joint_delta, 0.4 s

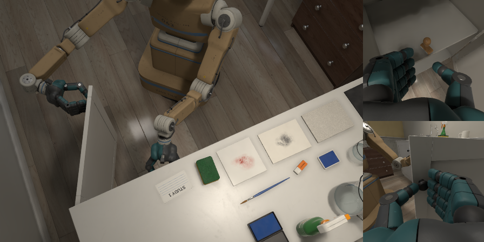R joints 60 47 50 124 -106 5, 673 -265 658, -7 99 -9, 100 7 1, 22, tips 0 -26 178, 43 22 182, 14 22 182, -14 22 182, -43 22 182. L joints 63 7 81 -14 -84 120, 847 189 536, 66 22 -72, 31 -95 -1, 48, tips 0 38 180, 43 -35 184, 14 -35 184, -14 -35 184, -43 -35 184. Torso joints 97. Camera 1106 322 2057, -33 -9 -94, -34 94 3

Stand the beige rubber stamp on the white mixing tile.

R496500506501505503485t500521493i500494498m500494498r500494498l500495498 L554530383546577497501t500500500i500500499m500500499r500500499l500500499
